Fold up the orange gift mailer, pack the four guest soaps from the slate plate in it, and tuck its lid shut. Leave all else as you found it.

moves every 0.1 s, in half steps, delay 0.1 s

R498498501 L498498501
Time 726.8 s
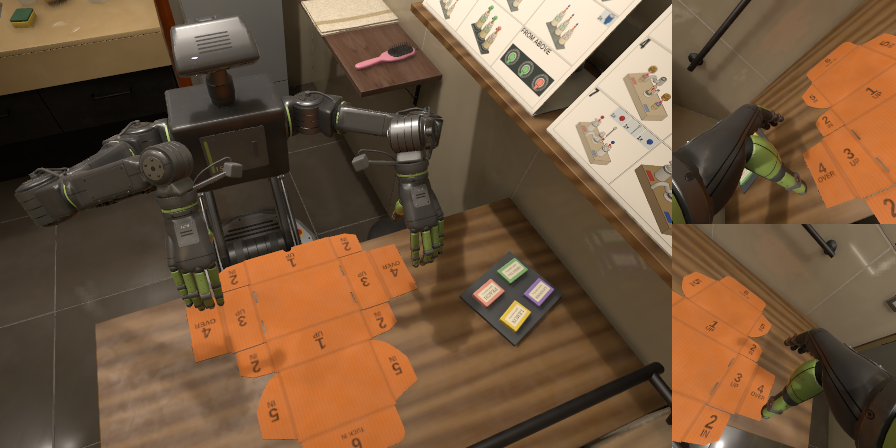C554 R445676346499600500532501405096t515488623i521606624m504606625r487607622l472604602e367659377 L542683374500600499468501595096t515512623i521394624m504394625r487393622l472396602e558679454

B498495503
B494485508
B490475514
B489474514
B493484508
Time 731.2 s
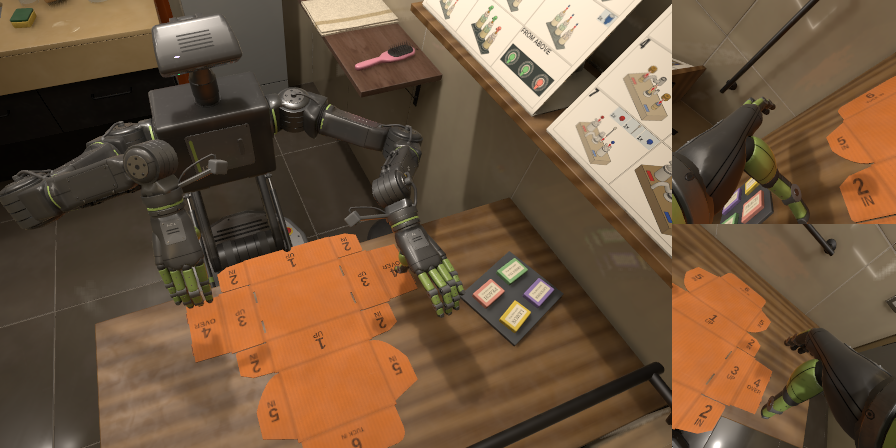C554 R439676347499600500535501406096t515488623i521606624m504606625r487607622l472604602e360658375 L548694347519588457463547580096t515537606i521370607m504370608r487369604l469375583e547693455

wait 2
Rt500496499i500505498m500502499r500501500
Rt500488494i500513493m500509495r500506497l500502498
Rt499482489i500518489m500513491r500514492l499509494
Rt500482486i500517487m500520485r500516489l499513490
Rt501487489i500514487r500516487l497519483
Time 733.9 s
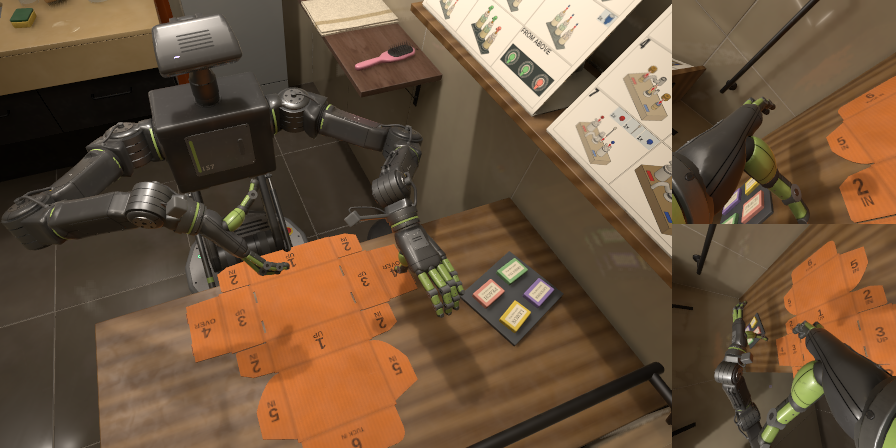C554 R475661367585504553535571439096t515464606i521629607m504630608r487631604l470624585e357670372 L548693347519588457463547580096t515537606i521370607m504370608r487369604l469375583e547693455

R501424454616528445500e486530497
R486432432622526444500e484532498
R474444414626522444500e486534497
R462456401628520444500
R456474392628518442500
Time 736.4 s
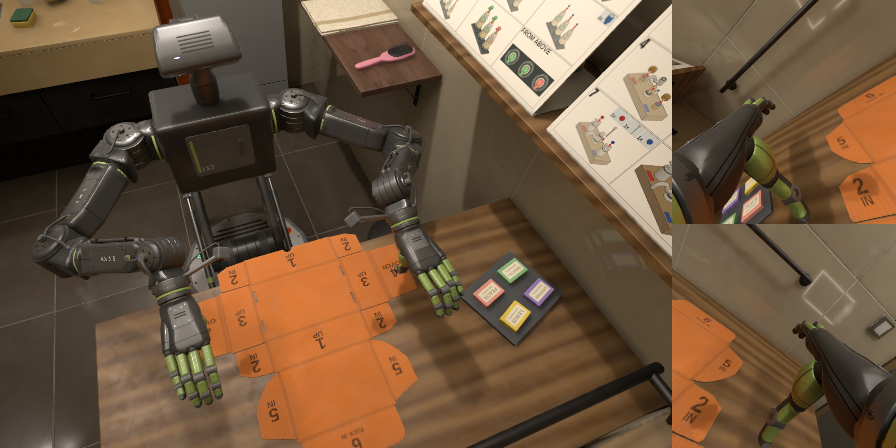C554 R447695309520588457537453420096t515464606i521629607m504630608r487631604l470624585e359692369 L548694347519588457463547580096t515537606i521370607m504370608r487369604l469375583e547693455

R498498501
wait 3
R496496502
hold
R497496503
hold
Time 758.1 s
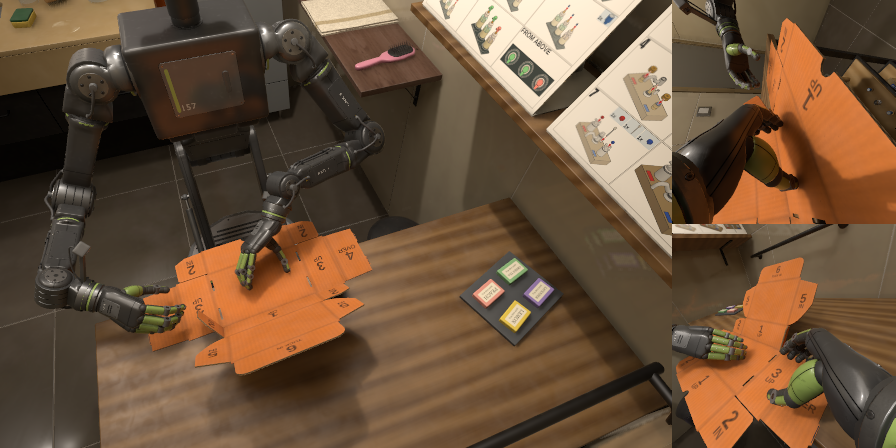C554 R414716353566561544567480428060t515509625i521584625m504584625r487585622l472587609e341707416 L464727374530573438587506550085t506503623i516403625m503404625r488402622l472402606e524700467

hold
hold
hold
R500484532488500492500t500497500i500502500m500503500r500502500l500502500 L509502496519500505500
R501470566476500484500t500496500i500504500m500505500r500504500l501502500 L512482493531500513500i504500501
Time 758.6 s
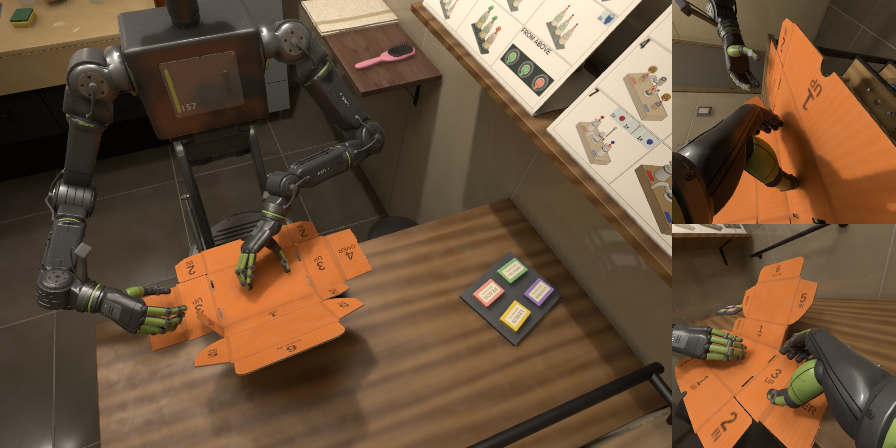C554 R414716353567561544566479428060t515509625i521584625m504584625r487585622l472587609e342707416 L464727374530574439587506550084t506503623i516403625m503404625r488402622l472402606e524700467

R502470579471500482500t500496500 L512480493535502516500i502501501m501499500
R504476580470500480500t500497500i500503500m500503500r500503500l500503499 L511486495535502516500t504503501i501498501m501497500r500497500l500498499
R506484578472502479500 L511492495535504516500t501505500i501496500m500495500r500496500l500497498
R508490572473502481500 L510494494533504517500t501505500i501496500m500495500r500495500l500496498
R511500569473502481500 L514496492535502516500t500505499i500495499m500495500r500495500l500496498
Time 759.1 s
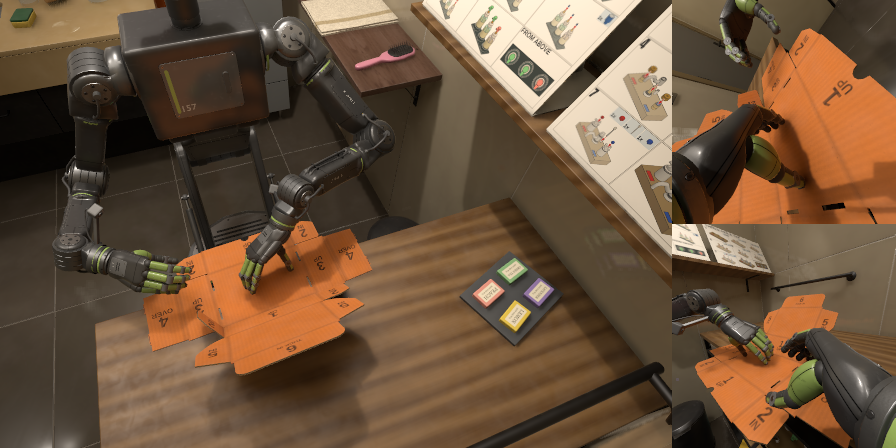C554 R416710372578557527559449437069t515505625i521589625m504589625r487590622l472591609e340713439 L466724373516592466587503549092t515507624i521400626m504400625r488399622l472400605e529690456

R513510570473502481500 L514498492535502516500t500505499i500495499m500494500r500494500l500496498
R516518571473504481500 L514498492532504515500t500505498i500495498m500495499r500495499l500497498
R518524570472506479500e523492590 L515496494529504514500m500495499r500496498l500497498
R519532563472506479500e506484573 L511496495523502510500t500503499i500496498m500497499l500497498
R517538553473506481500e504486552 L506500498516500507500t500502499m500498499r500498499l500498498
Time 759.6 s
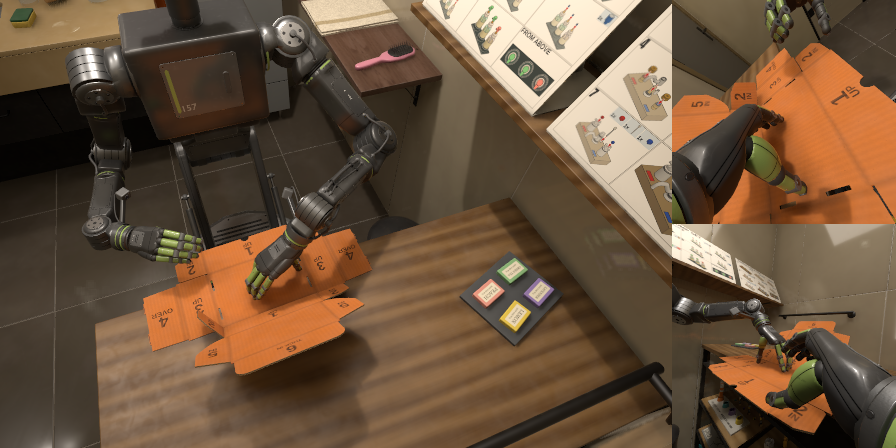C554 R420713390588546509544425451069t515505625i521589625m504589625r487590622l472591608e347714464 L470724371502600494588501548096t515514622i521396625m504392625r488392620l472396602e528685448

R518542538473506481500e515494533 L502508499510500503500l500498498
R516544524473506481500e523502514 L503516501i500495498
R517550510473506481500e523510493 L501526502500500500500l500498499
R519552499474508483500e517514474 L501534502
R530534477485506489500e504514457 L501536502
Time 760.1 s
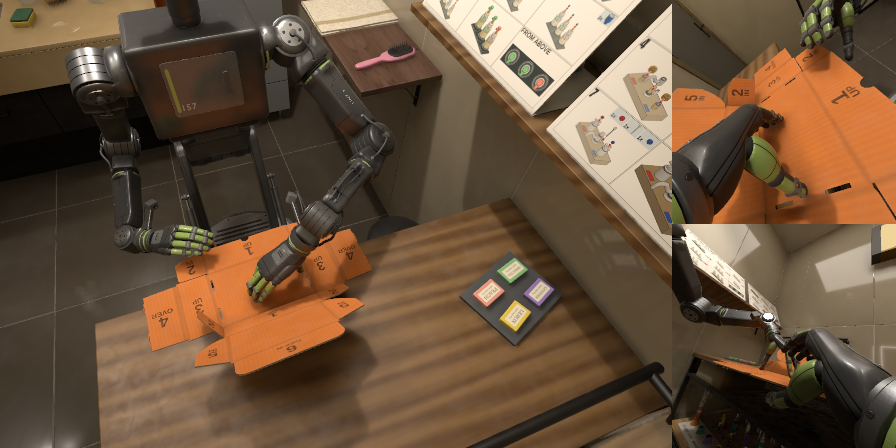C554 R425725397595529494526408470069t515505625i521589625m504589625r487590622l472591608e352713472 L470726371498600498588502548096t515515621i521394624m505391623r487390620l473396602e527685446

R537506459e490512444 L502534504i500496498l499497498
R531470464501492502500e476506451 Li500495497
R515444479504486505500e465498462 Li501495497m499498502
R509438485511480511500 Lt500498501i501494496m499497502l499497498
R510444481518476517500 Li501494495m498497502
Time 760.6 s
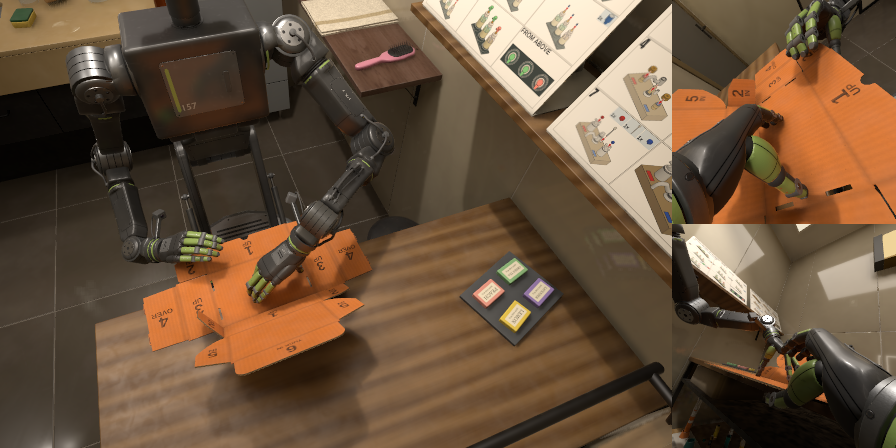C554 R432720391596528498526407473071t515503624i521589625m504589625r487590622l472591608e348715460 L470726371499600497588503547096t515517621i521393624m505392623r487390620l472394601e527685447

R513448469520476518500 Lt500497501i500495497m498496502
R517454463520478518500r500496500l500497501 Li500500499
R521466461520480522500t499507500i500497500m500498500r500494500l500494501 Li500502501l500499499
R522478463521484526500t500512500i500495500m500497500 Lm499495501
R520486464522490528500t500517500i499492500m500496500 Lt499497501i500501501
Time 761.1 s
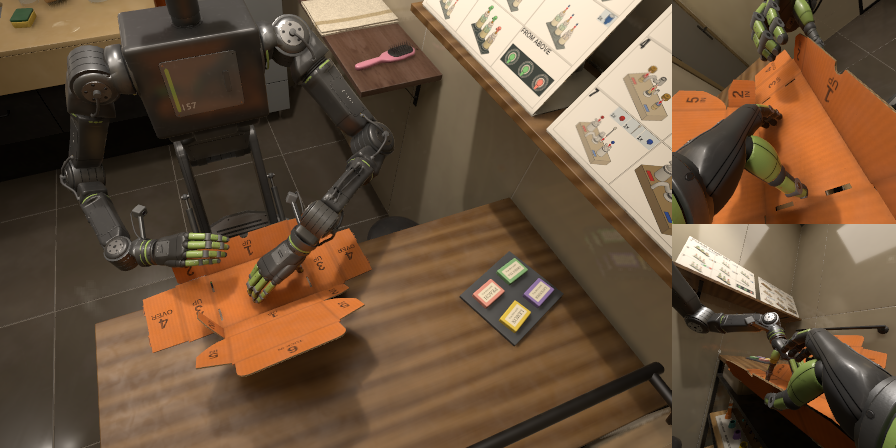C554 R436710385587543524549420465069t516504624i521587625m504588625r487585622l473586610e337712439 L470726371498600497588503548096t515516621i521390622m504392624r487390620l472393601e527685447

R517490463520494529500t499510500i500496500m500498499 Lm499494501l499497498
R517494461516502530500t498498500i500502500m500499500r500502500l500502500e472458421 Lt499496501
R518498458515510533500t498498500i500503500m500499500r500501500
R516502459510516530500t497499500 Lm499494500l500498499
R513506458507522527500t497500500m499500500r500497500l500497500 Lm499494500
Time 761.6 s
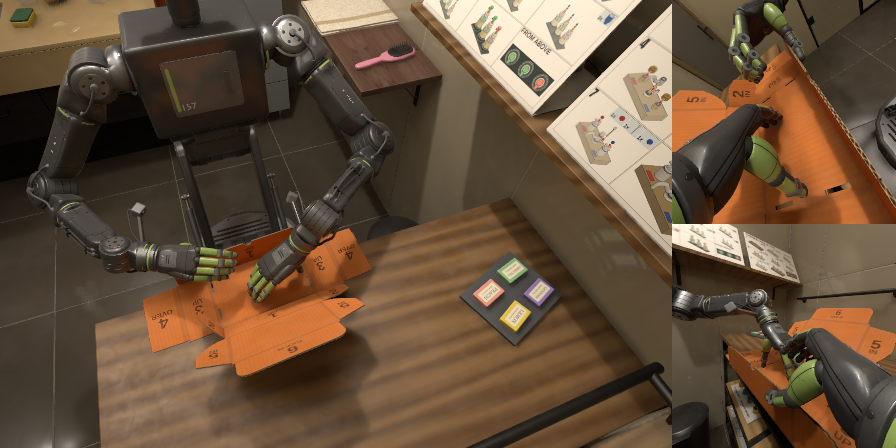C554 R440709376573560532567443453063t518507625i521585625m504585625r487585622l472587610e330702418 L470726371498600497588503548096t515515621i521391622m504392624r487390620l472392600e527685447

R511512459502526525500t497509500i500496500m500499500r500495500l500495500 Ll500500499
R508516460497528525500t497518499i500492500m500496500r500495500 Lm499494500l500501501
R507520463496528523500t497529496i500486499m500493499
R502520469496528521500t498529495i500487499m500493499
R475508502493526514500t495497500i500503500m500498500
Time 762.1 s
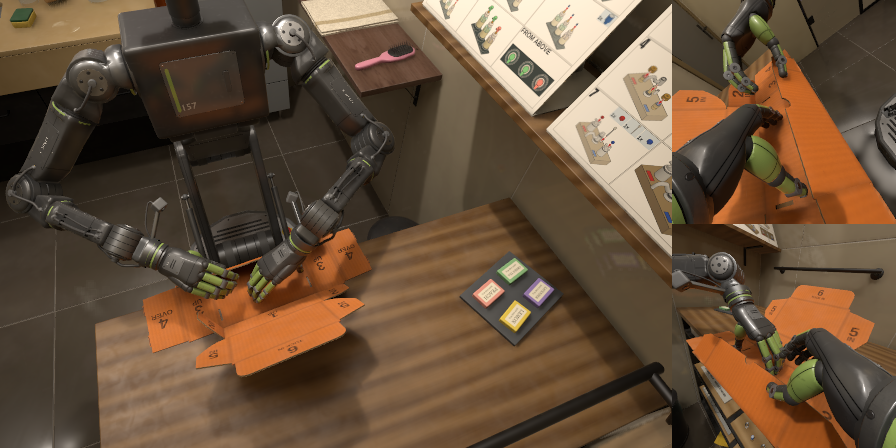C554 R442713367564575516565458436039t519523624i521574625m504580625r487580622l472582610e328694408 L470726371498600497588503548096t515515621i521391622m504391624r487390620l472392600e527685447

R441500535488524507500t494486502i500507501m500500501r500499500l500499500
R420508541486522508500t494480502 Lm500496500
R416522527487520510500t495489500i500501500m500499500r500498500l500498500 Lt498496501
R423524497489522509500 Lm500500501
R440516468490522508500t500501500m500499500 Lt499495501m500502501
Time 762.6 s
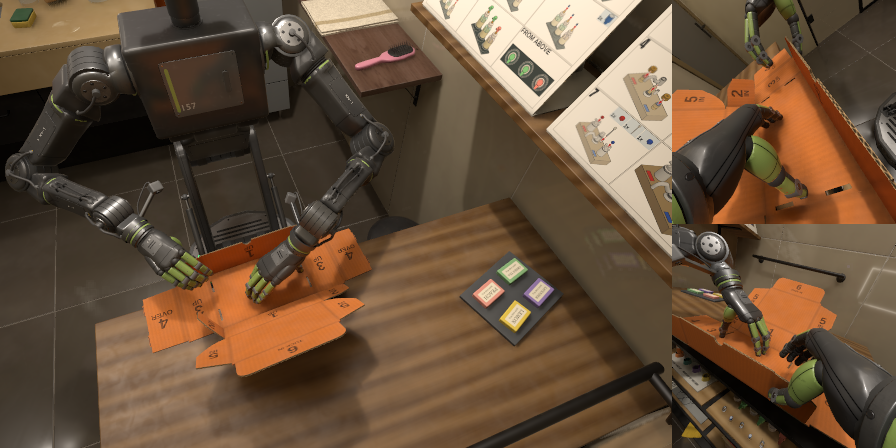C554 R425715373559581494554455429052t513511624i521578626m504578625r487578622l472581610e318695426 L470727371499600498588502548096t515517621i521391622m503384623r487390620l472393600e527685446

R483504447495516509500t502505500 Lm500504501
R525494440498510505500t502507500 Lt499494502m500506502
R557486460t501507500 Lm501508503
R573484494t500508500 Lt500495502i500502501m501507502
R574488528t501507500 Lt500491503i500504502m500507502
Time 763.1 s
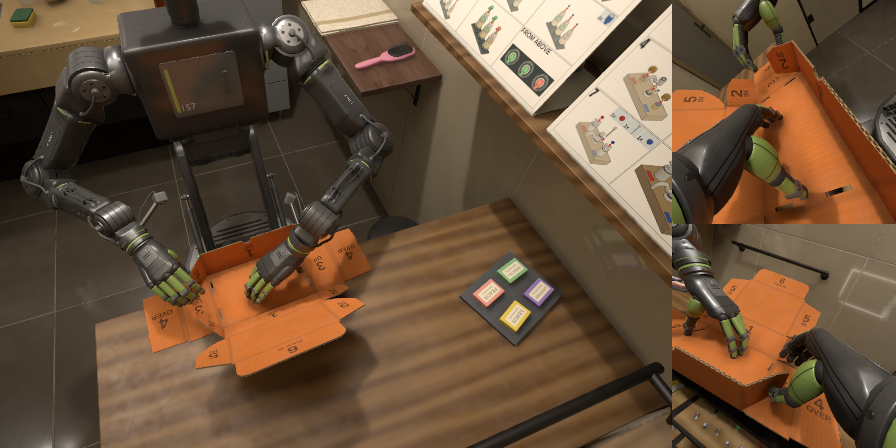C554 R427714362555582485548454425049t514513625i521578625m504578625r487578622l472580610e324701426 L470727371499600498588502548096t515518620i521391622m504384622r487390620l472393600e527685446

R560492541t502506499 Lt500488504i499506502m500508502
R511490506 Lt500488503
R464486465t502500500i500502500m500502500r500502500l500502500 Li500504501
R436490455506502500500t502497500 Lt500489503
R429496468514502497500t500492501i500505500m500505500r500505500l500505500 Lt500488503
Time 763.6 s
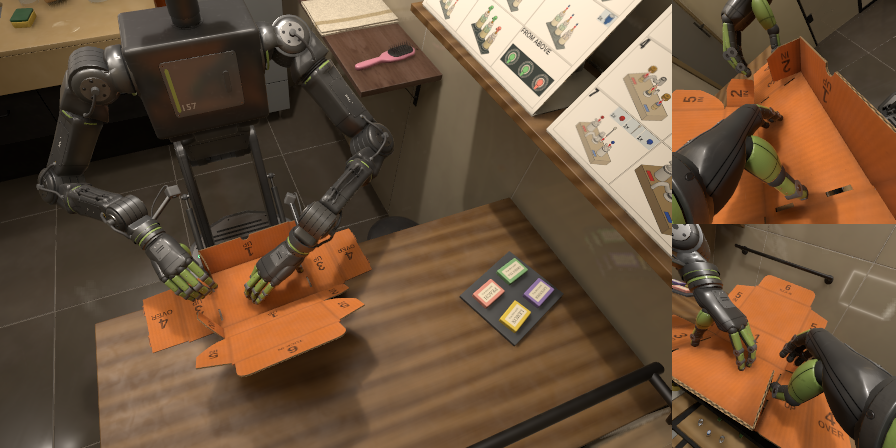C554 R431711362555582485548455425044t515519624i521579625m504579625r487579622l472581610e331705425 L470727371499600498588501548096t516518620i521393623m504384621r487390620l472393600e526685446

R431502489521504494500t499491500i500505500m500505500r500506500 Lt500486504i500506502m500509503
R440502501525504492500t499493500l500504500 Lt499485504
R465502503517502495500i500502500m500502500
hold
hold
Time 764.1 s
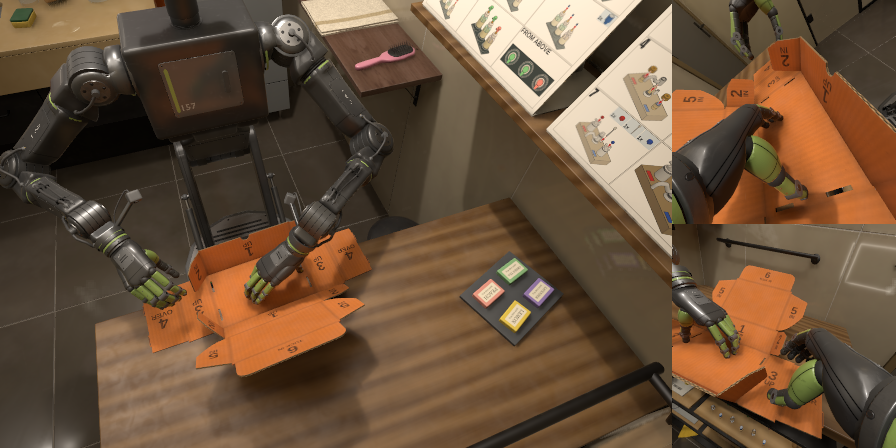C554 R416711361558581497544465417059t515510624i521584625m504584625r487585622l472587610e315692424 L470727371499600498588502548096t515518620i521393623m504385621r487390620l472393600e527685446

hold
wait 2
Rt500497501i499504501m500495499r500499500
Rt500491501i498511501m500482490r501484495l501496500
Rt500484500i496515500m501464470r502462478l504470494
Rt500483498i495516497m502467456r502460459l507453473
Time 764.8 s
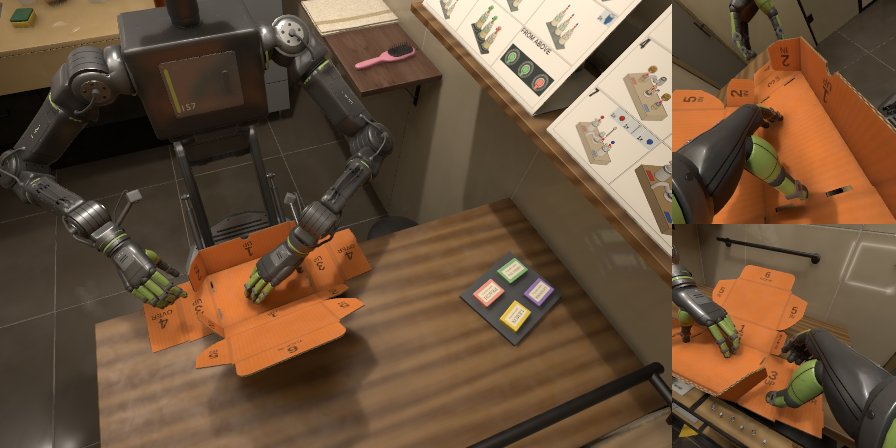C554 R416711361558581497544465417063t515503625i519593627m504570619r488574619l473583610e315692424 L470727371499600498588502548096t515517620i521393623m504384621r487390620l472393600e527685446

Rt500488498m502481462r501474457l505461455
Rm501495480r500492469l502484459
Rm501499493r501499485
Rm500500498
Rl500501497
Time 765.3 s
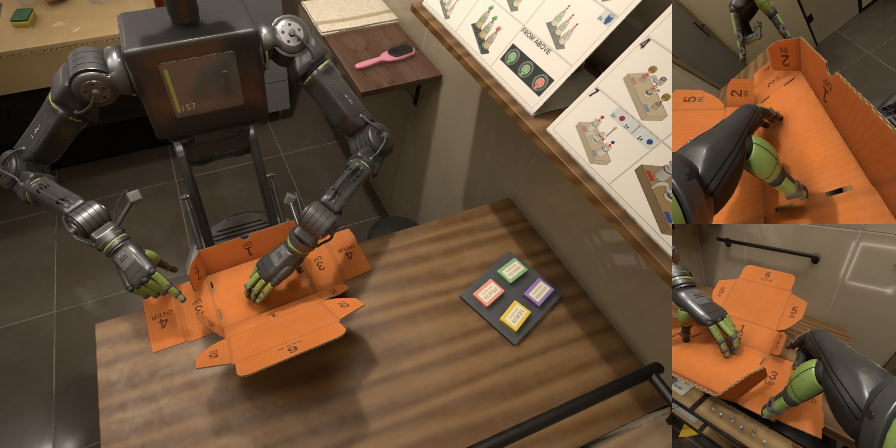C554 R416711361558581497544465417069t515488623i515602625m506543575r490540568l478538562e315692424 L470727371499600498588502548096t515517620i521393623m504384621r487390620l472393600e527685446

Rr500500499e514520514
Rl501500499e528538526
Re535544529
Re537542528 Lt500486503i500505501
R502500499e530530520
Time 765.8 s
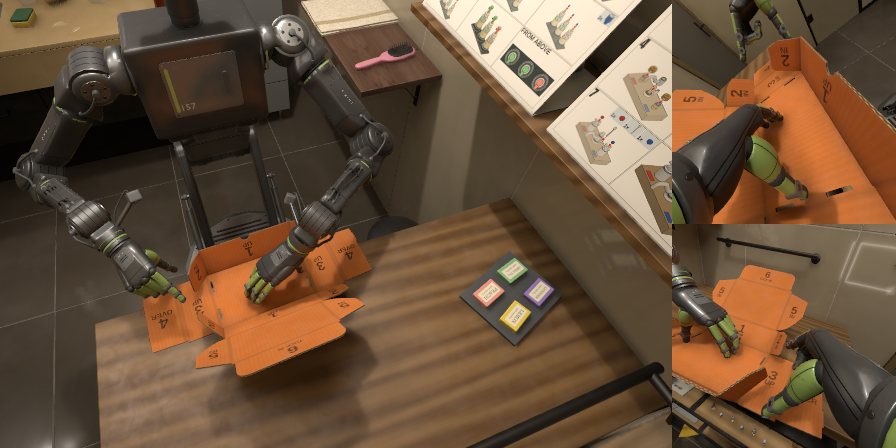C554 R416711361558581497544465417069t515488623i515602625m506544574r490540566l479539560e320698429 L470727371499600498588502548096t515517620i521393623m504384621r487390620l472393600e527685446

hold
Lt500486504
Lt500484504i500506502m500511503
Lt500483504i500507502
Ri500503499
R475506502511500500500 L501512508509494494500t500485504i500505502m500510503l500499499
R432516508527498498500t500501500i500502499 L497484510516484487500t500493502i500499500m500506501r500498499l500498498
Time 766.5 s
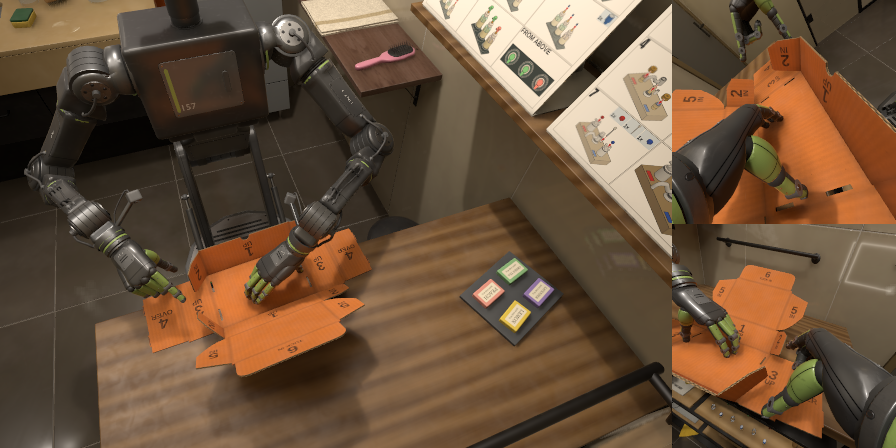C554 R416711361558581497544465417070t515488623i515602625m506544574r490540566l479539560e324702431 L470727371499600498588501548096t515517621i521394623m504384622r487390620l472393600e527685446

R409520515535496495500 L494468511520478481500t500506497i500494497m501503500r500496498l500496497
R411518521536498494500 L490464513522476480500t500513495i500492496m501499499
R430514529536500494500i500503499 L486470514521476478500l500497498
R448512536536502492500 L489476515521476478500t500503499i500499500m500501501r500502501l500501500
R459512543536508492500 L491480515522476480500t500498501i500501501m500501501r500503502
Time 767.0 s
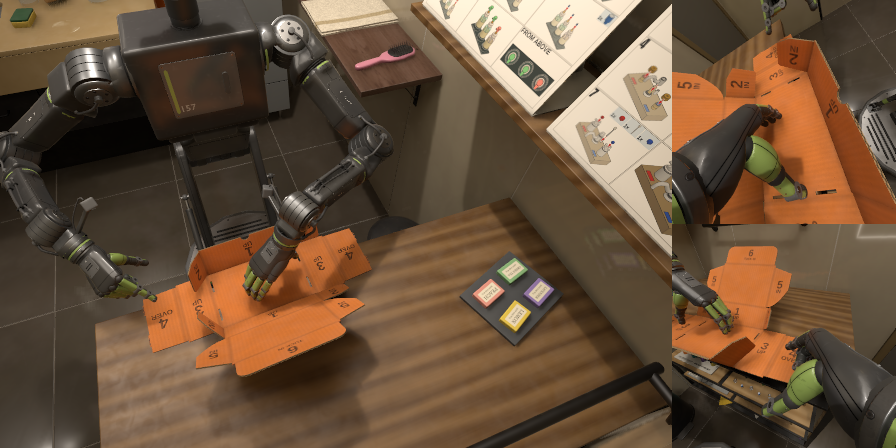C554 R396716365561576521544489411068t515489623i515600625m506544574r490540566l479539560e308686435 L468720374513598517576479562096t515518619i521388620m504387622r487386618l472391599e524680439

R466512544536512494500 L491484515522476480500t500487504i500507503m500505501r500502501
R473516541532514489500 L490486517521474483500t500498501i500503501m500502500
R482524531526516485500 L492488516520474485500t500493502i500505502m500504501l500499500
R493546525521518478500 L492490516518474491500t500505499i500499500m500499500
R504570520517518474500 L492494516513472495500t500506498i500495498m500496499r500498499l500498499
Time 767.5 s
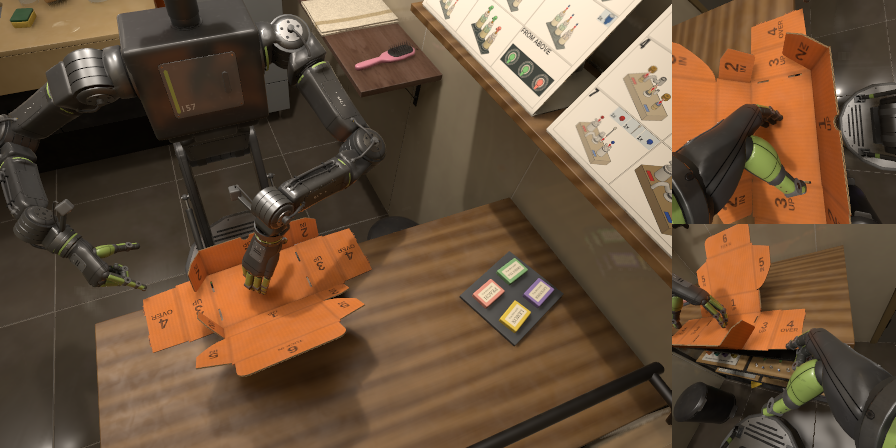C554 R388720376572561535534513407068t515489623i515601625m506544574r490540566l479539560e305684447 L465716378521589541555455570096t515512622i521393623m504391623r487389619l472392599e519675430

R509562516511512478500 L493498516508470499500t500508497
R507528508504506490500 L491498515503468501500i500497498m500498499
L490498513501464502500t500506497i500495497m500496497r500496497l500496497
R501498502 L489500511500464504500t500504498i500498499m500498499r500498499l500498498
L487502512498464505500t501506497i500494496m500494496r500494496l500495496
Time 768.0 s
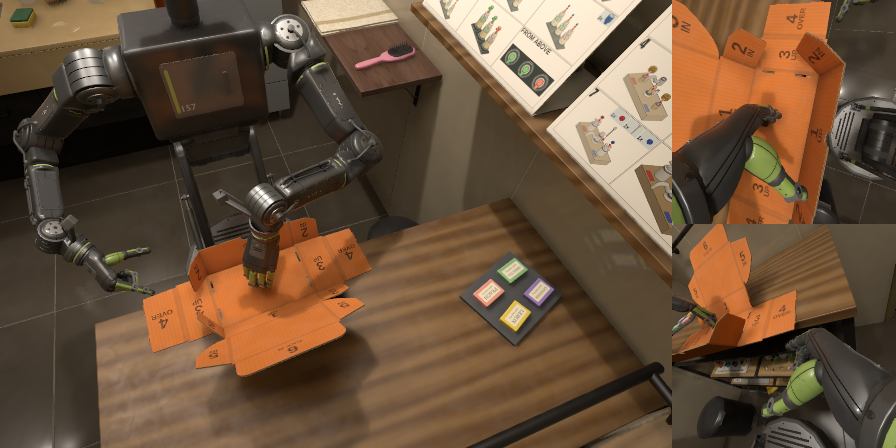C554 R389731379583546532527518405068t515489623i515602625m506544574r490540566l479539560e312693454 L462715382508585551532449580096t515519619i521387620m504387621r487386618l472389598e517677430

L487500512498462505500t498504498i500497498m500498499r500497498l500498498e507510512
L487500510497464503500t500505497i500494496m500495496r500494496l499495495
L487502510494468502500m500496497
L487506510490470502500
L489510511481474501500l500499500
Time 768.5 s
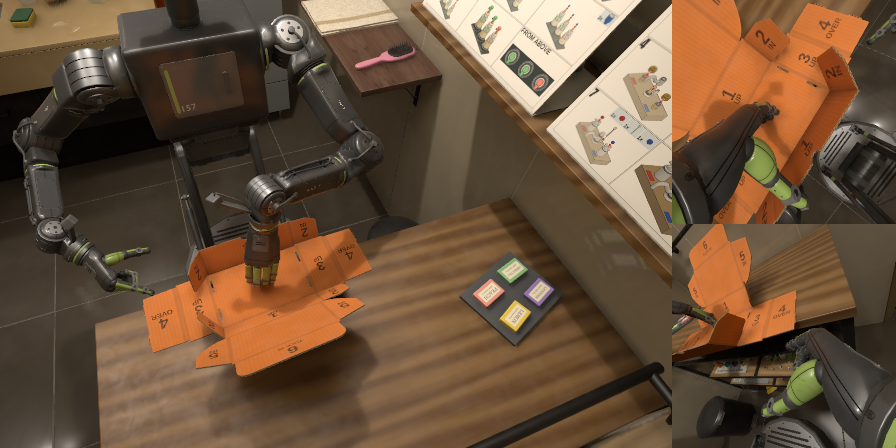C554 R389731379583546532527518405068t515489623i515602625m506544574r490540566l479539560e312693454 L457716384488587548505452588096t515527615i521380615m504380616r487379613l471383592e519681434

L489516511476480499500
L491522510476484499500
R507504497 L494528507485490500500
R518516486500502500500 L499532503494496500500
R523516476 L501526502
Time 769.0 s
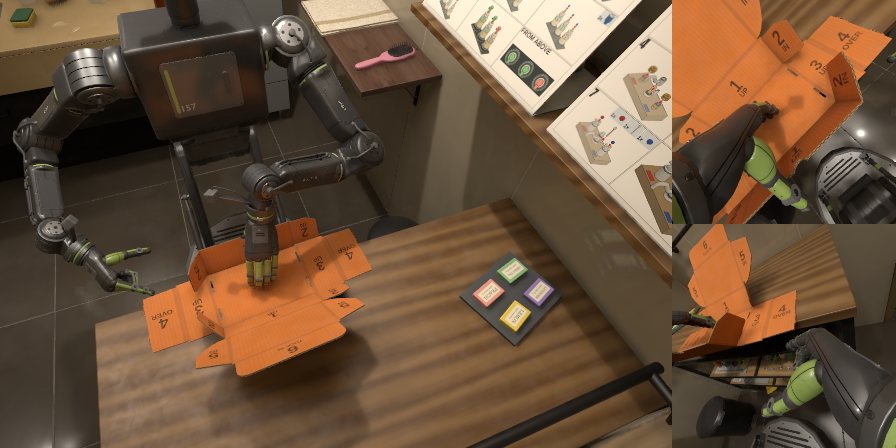C554 R389731378583546532527518405068t515489623i515602625m506544574r490540566l479539560e312693454 L455721386481594529489469594096t515527614i521379615m504379615r487378612l471382592e520687440

R522508469500502500500 Lm500498501
R515484472501500502500 L502520504m500497501
R504456483501496502500
R499438492498488501500 Lr500500499
R501432493494482502500i500503499 Lm500495502
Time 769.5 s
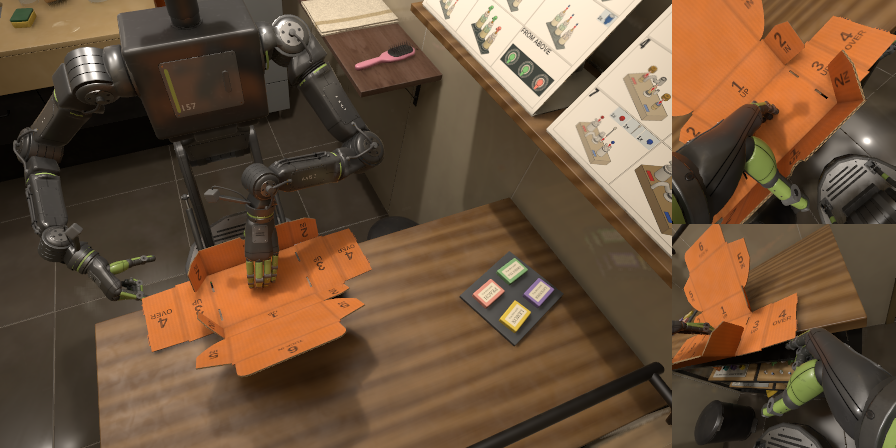C554 R393728373582546533528518406068t515489623i515602625m506544574r490540566l479539560e312693446 L454723385482595524488474596096t515527614i521379615m504381615r487378613l471382592e520688442

R513430484493476503500
R527432472494472502500i500504499
R539440463496474500500 Lm500494501
R548448463495480498500 L503520503
R556454469494488496500 Lm500493500
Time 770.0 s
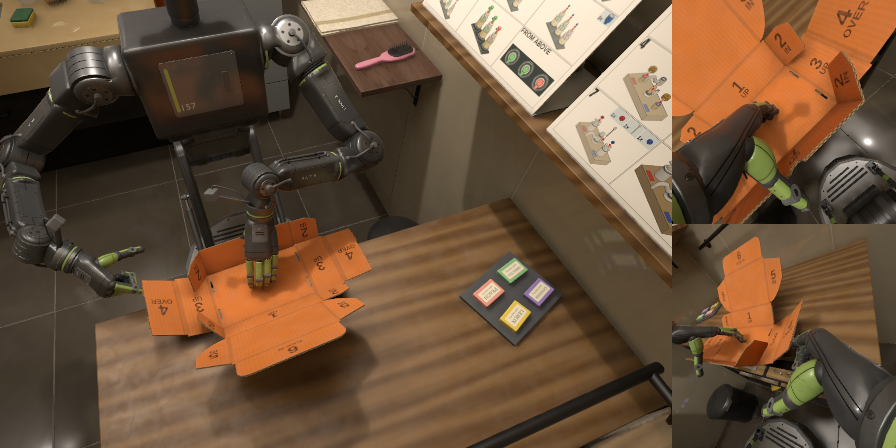C554 R397712368573549547546514412070t515489623i515604624m506544574r490540566l479539560e311689431 L454722385482596523487475596096t515527614i521379615m504381616r487378612l471382592e520688442

R562460473493492494500i501501500 Lm500492500
R567470475495496493500 Lm500491499
R572478475495500493500 Lm500490499
R574486474i502501500 L506520504512508502500m500490498
R573490473498500494500 L511520506513518501500
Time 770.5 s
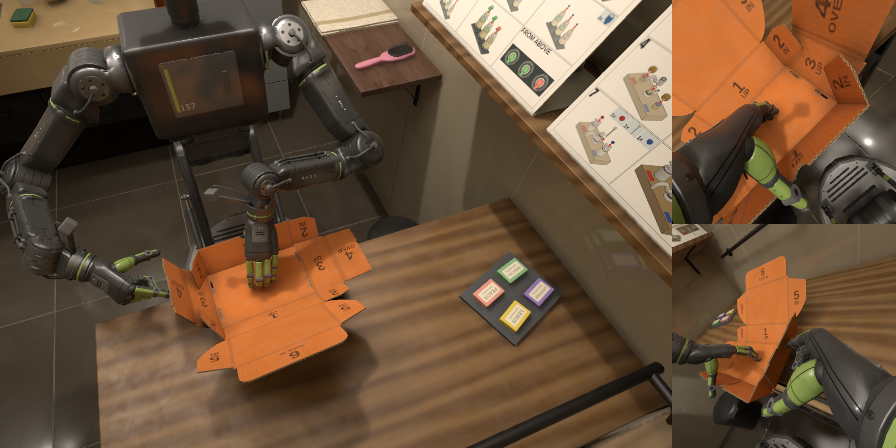C554 R413702361572548549553507415070t515489623i514605624m506544574r490540566l479539560e320693416 L454722385482596523488475596096t515527614i521379615m504381617r487378612l471382592e520688442

R565496474495504493500 L516520507514524503500m500489498
R552504475495512493500t500501500i501500500 L519520503512526504500
R539510478495522493500t501500500i501501500 L519520503512526502500m500490498
R529514480495530493500 L517520504513526501500m500492499
R519512488497526493500t500499500i500501500 L517520506513526501500t497500500m500495500
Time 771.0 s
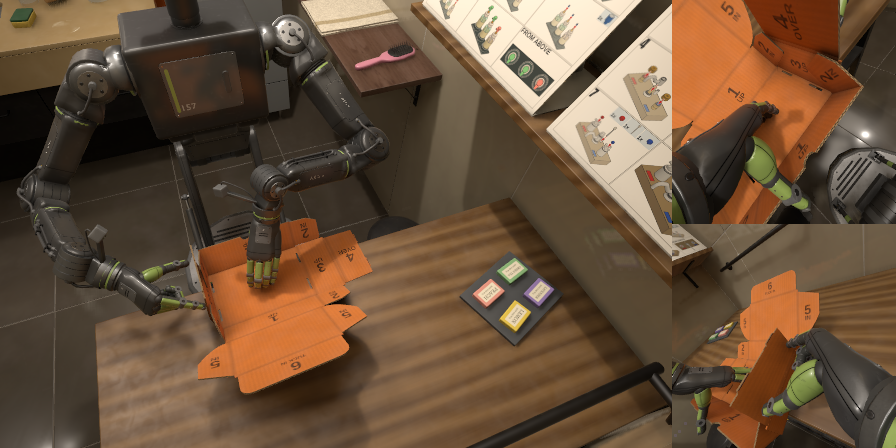C554 R429702354579546541546501411069t515490623i516605624m506544574r490540566l479539560e331699411 L458722386487596526506475597096t517528614i521379615m504374614r487378612l471382592e524686443

L519518505513528501500m501499502
Ri499499500 L519518503513528501500t496499500m501503503
L518520501511528500500t495498500m502505504
Rt500502501 L516520502511522500500t493498500m503507504
L510520504t492496501m503509504
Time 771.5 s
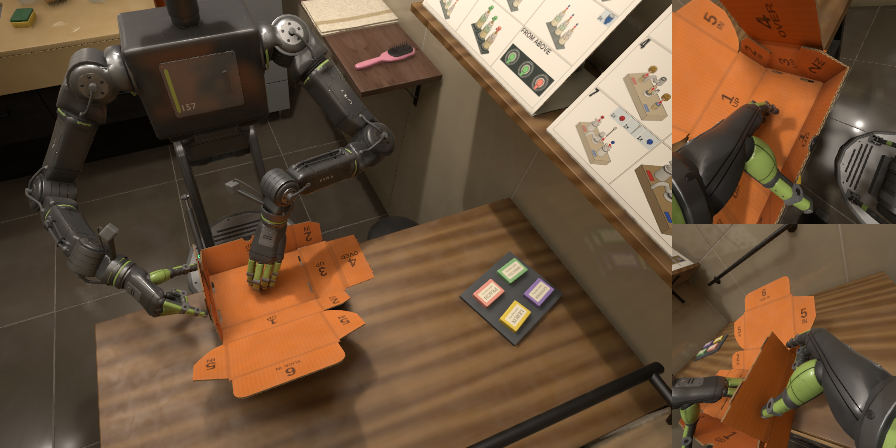C554 R431703352584544531535498407071t515488623i516604624m506544574r490540566l479539560e332701414 L461722385494596529526474593096t519530612i521379615m502368613r487378612l471382592e527683444

Lt494497501i500503501m503511504r500504504l501504503
Lt496494504i500505502m501511504r500507505l501506505
Rt500503500 Lt497493505
hold
Li500501501m500507503
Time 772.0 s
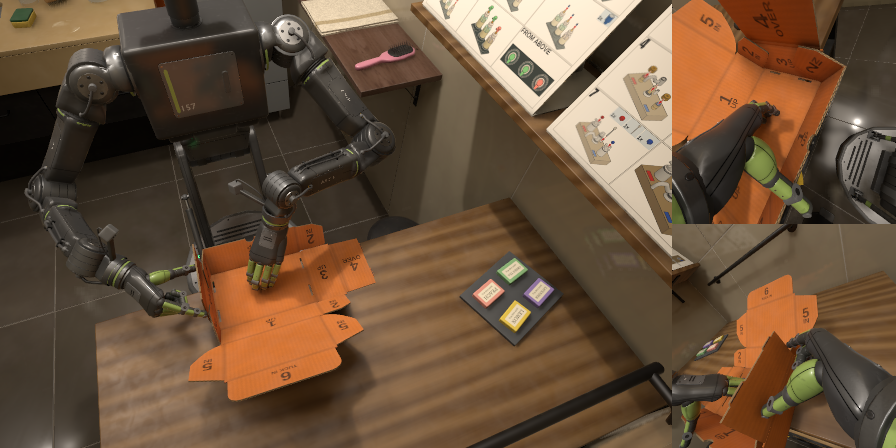C554 R431703352584544531536498407070t515489623i515605624m506544574r490540566l479539560e332701415 L462722385495595529530473592096t519532612i521383617m504374614r487381614l472388596e527682444

Lt496495503
hold
R505498502
hold
Rt501503500
Lt495500500i500499500
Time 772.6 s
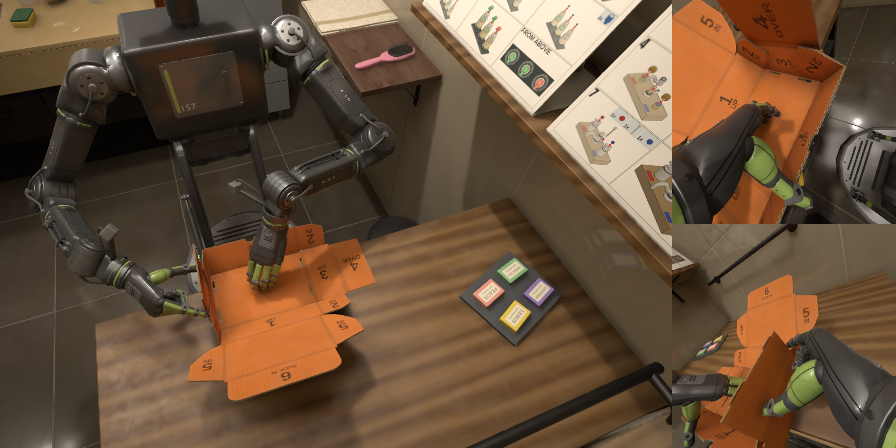C554 R431703352584544531536498407069t514490623i515605624m506544574r490540566l479539560e332701415 L462722385495596529530474592096t520527615i521384617m504376614r487381614l472388597e527682444

Lt495501499i500499499m500504502
Rt502501500 Lt495502498i500498499
Rt502501501 Lm500503502
hold
Lt496495503i500501500m500504502
R502500495501506502500 L507520508511506500500t496493504i500502501m500505502
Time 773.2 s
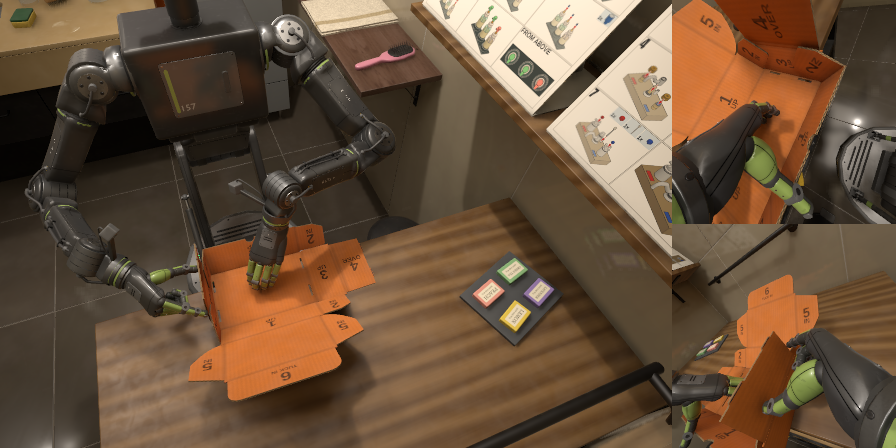C554 R431703352584544531536498407066t515493623i515605624m506544574r490540566l479539560e332701415 L462722385495596529530474592096t519533611i521382616m504376614r487381614l472388597e527682444

R502504484507520501500 L514520507511516500500t496493504
R502510473514532503500 L519520505511526500500
R502512469518534501500 L523520504511530500500
R504512466520532501500 L520522503509526501500
R505514465523528499500
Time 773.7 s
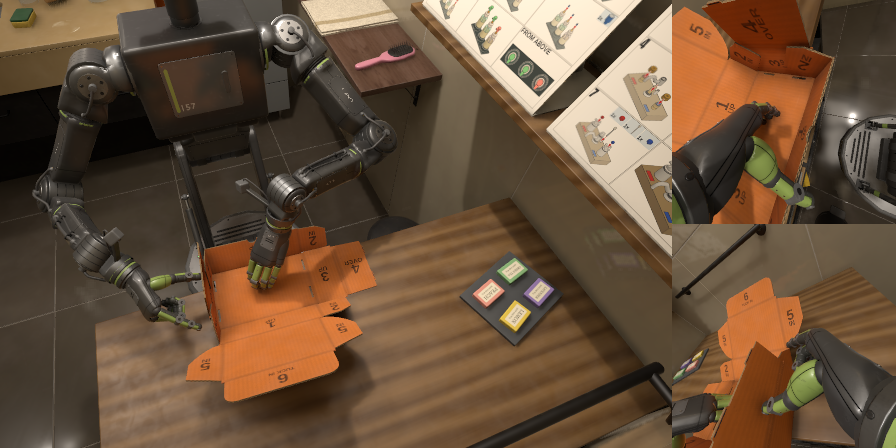C554 R431705346589542517515508401067t516492623i515605624m506544574r490540566l479539560e334704416 L465722385501595530544472586096t523527614i521384617m504379615r486382615l472388597e528681443

R507516465525522498500 Lt492500500i500499499m500501501
R510516466525516498500 L510522504510506503500t491501499
R512516467527510498500 Li500498499m500500501
R515518468531504496500 Lt491502499
R516518470535500495500 L509524507
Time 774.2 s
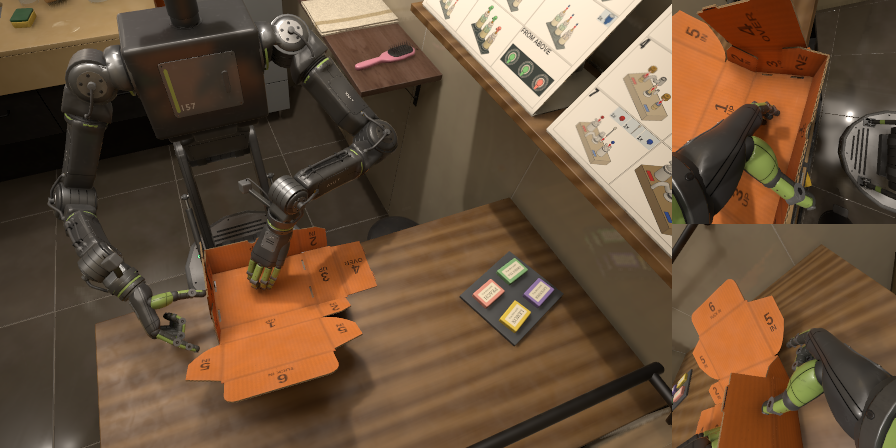C554 R433709337592537513501532405067t516492624i515605624m506544574r490540566l479539560e343707413 L465722384502595531546472584096t523528614i521382616m504380616r486383615l472388597e528680443

R517518472536500494500
R516516476530496494500
R516510485519492494500 Lt492497502i500501501m500501501
R515504494509486496500 Lt492496502i500502501
R517502500503476497500
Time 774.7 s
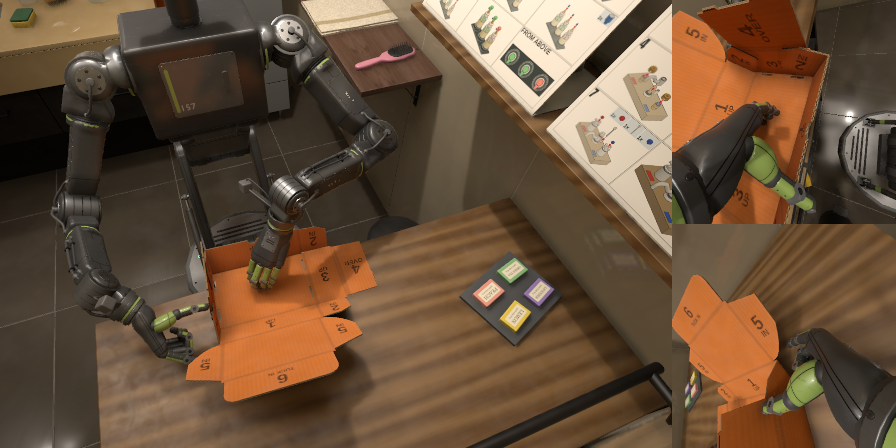C554 R436713332593526526507555417067t516492624i515605624m506544574r490540566l479539560e350704404 L465722384502595531546472584096t524529613i521382617m504380616r486383615l472388597e528680443

R520500501500468496500 L507524508507504501500t491499501
R520498503500464494500 Lt491500500i500499500m500500501
R519498503498464494500 Lt491501499i500498499
R517498506496470495500t499500499 Lt491501499
R515496509493476492500
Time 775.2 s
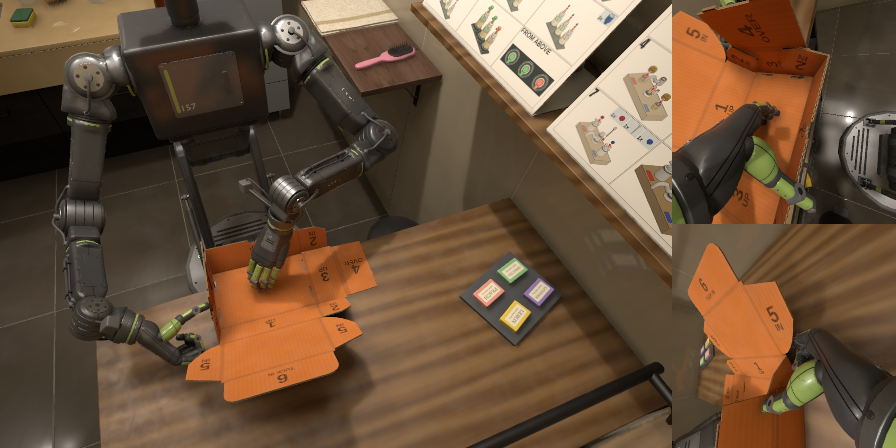C554 R440712333582522553535554423065t517494624i515605624m506544574r490540566l479539560e357699396 L465722384502595531546472584096t523531612i521382617m504380616r486383615l472388597e528680443

R506494515487488490500t499499500 Lt492497502
R498490522481496486500t499500501 Lt492493504i500502501m500501501
R496484532475500482500
R492482538470500480500
R489484541473500481500t501500499
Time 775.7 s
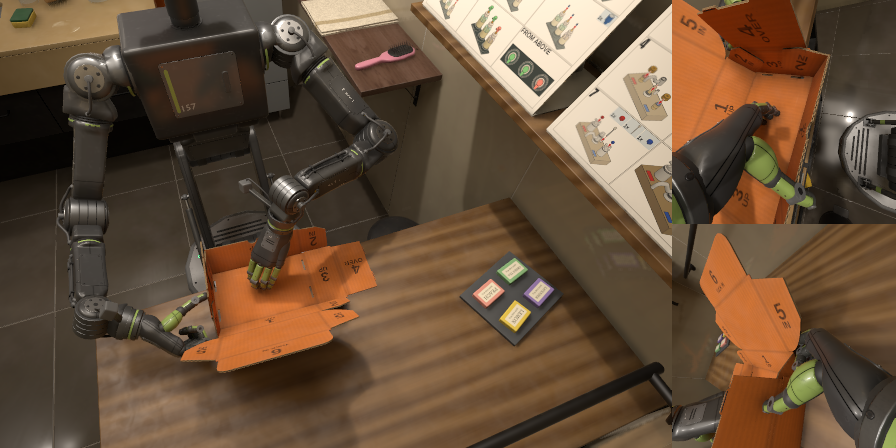C554 R440710339580520556548535419065t515494624i515605624m506544574r490540566l479539560e357702398 L465722384502595531546472584096t524527614i521383617m504380616r486383615l472388597e528680443

R488486546476502484500i500499500 Lt491500500
R487488548481502484500 Lt491502499i500499499
R488490544486502486500t500500501
R495494524493500494500t500500501 Lt491501499i500498499m500500501
R500498506497500499500i500498501
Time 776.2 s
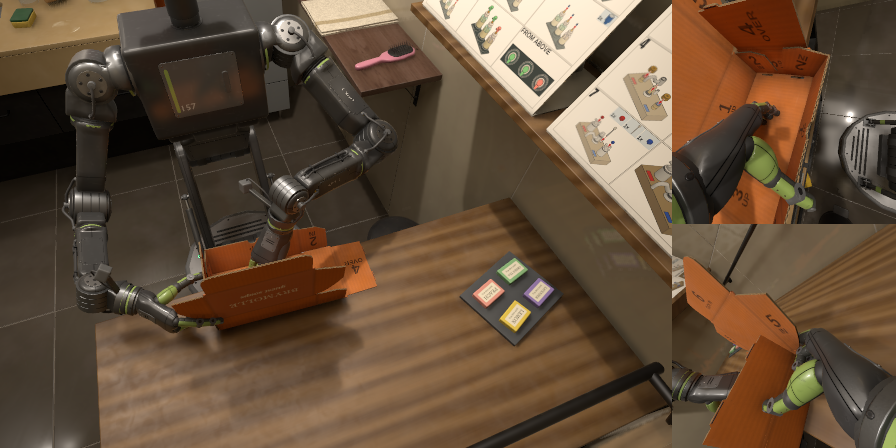C554 R436707351584519552550513414065t516494624i515605623m506544574r490540566l479539560e351709413 L465722384502595531546472584096t523530613i521383616m504380616r486383615l472388597e528680443

Ri500496501 L509524505
Rt500499499i500494502 Lt493494503i500502501m500501501
Ri501493502 Lt493493504
Ri501493502 Li500502501
Ri501493502
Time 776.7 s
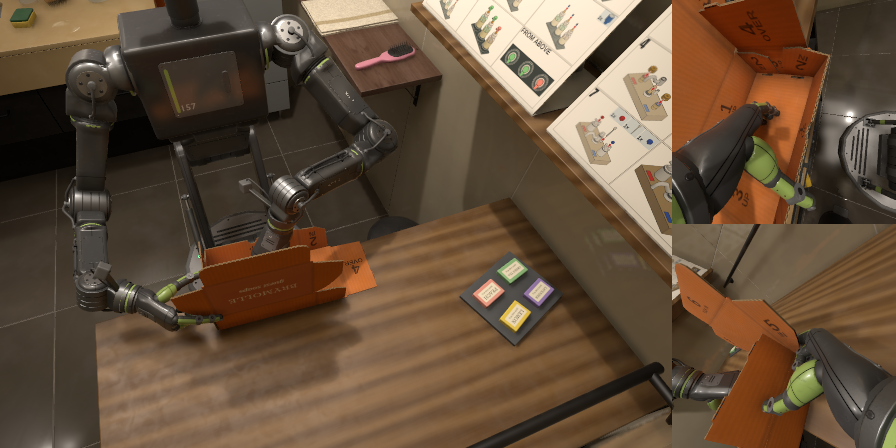C554 R436707351583519552550513414064t516494623i515602625m506544574r490540566l479539560e351710413 L465722384502595531546472584096t524527614i521383617m504380616r486383615l472388597e528680443

Ri500494502
Ri500494501 Lt491500500
Lt491501500i500499500
Lt491501499i500499499
Lt491501499i500499499
